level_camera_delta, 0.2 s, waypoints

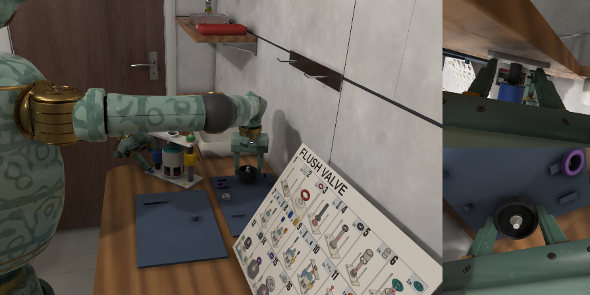R 100 550 1070, 0 100 0, -100 0 1, 57. L -202 571 1144, 72 51 -47, 55 0 83, 55. Base. Camera 594, 1 40 91, 100 -3 0

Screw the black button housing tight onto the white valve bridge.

R487479503500478500491 L499511500501500503500 B500500500
